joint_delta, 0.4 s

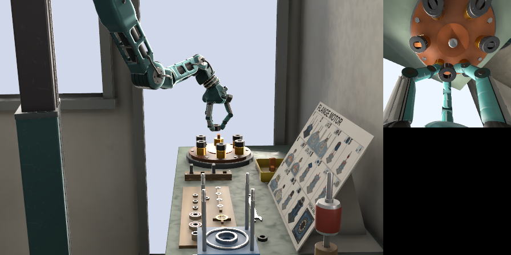R joints -39 24 75 -32 -75 -125, 487 259 113, 0 0 -100, -97 25 0, 29, tips 0 -23 151, 21 12 152, -19 11 151. Torso joints 777. Camera -9 -1375 505, 23 95 -23, 97 -24 -2

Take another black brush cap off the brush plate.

R530345732521447433485t500526486i467480476m530484480
